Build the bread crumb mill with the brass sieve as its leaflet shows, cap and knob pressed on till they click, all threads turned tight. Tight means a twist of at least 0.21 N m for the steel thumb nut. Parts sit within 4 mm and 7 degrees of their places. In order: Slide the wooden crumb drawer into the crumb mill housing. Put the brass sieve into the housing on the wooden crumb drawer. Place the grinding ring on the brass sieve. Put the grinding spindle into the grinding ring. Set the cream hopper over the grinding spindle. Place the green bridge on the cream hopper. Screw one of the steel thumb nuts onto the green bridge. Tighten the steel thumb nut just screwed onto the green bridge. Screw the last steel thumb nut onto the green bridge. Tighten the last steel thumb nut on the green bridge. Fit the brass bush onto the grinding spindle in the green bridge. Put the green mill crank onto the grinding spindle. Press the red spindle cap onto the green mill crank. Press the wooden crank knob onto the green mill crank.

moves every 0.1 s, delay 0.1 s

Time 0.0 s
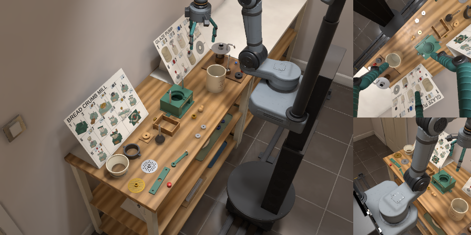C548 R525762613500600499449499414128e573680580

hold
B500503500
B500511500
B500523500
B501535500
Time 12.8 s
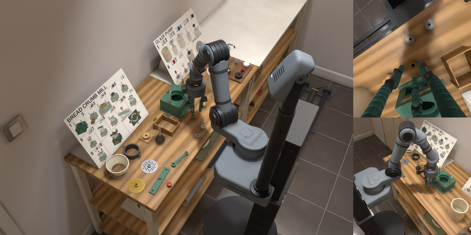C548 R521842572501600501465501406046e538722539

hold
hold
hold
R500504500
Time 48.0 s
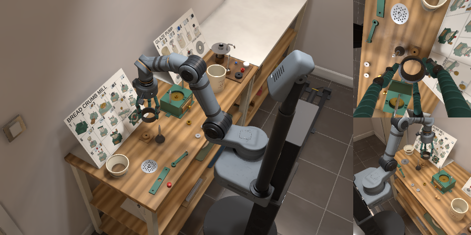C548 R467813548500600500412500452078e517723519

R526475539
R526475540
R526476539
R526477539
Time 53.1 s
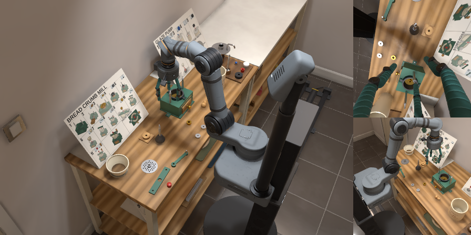C548 R486807559500600501413500450090e529719517

R485509453
R487510459500499500460
R488511465500499500460
R491511474499499500465
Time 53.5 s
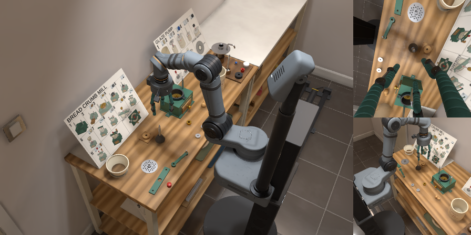C548 R479812539500600501414501449064e527719507

R494511482
R497510490
R498507495
R499503499
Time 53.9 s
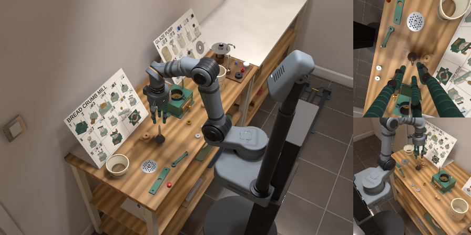C548 R477816532500600500414501448034e525719506

R500501500
hold
hold
R500504500
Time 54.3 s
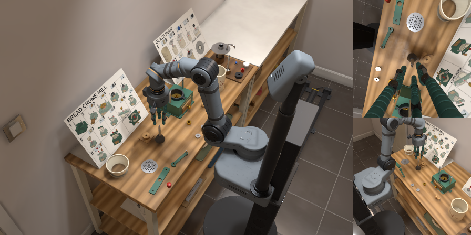C548 R477817532500600500414500448034e525719506

R500510499
R500518499
R499524499
R499526500
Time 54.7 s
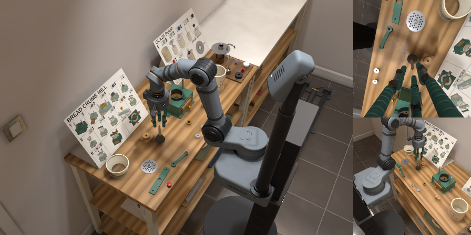C548 R477824531500600500414500448034e522720507

R500525500
R500522500
R500517500
R500511500
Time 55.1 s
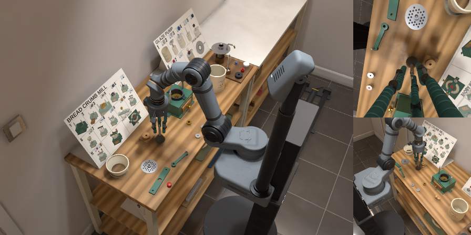C548 R477835531501600500414501448034e517722509

R500506500
hold
R500501500
hold
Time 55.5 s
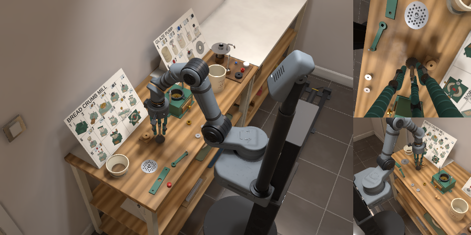C548 R477836531500600500414500448034e516723510

R500500500500500500466
hold
hold
hold
hold
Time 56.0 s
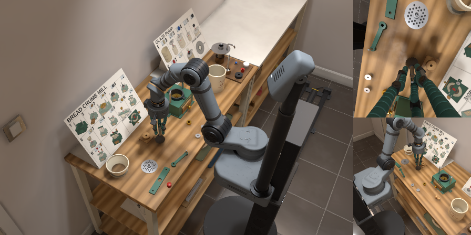C548 R477836531500600500414500448016e516723510

hold
hold
hold
hold
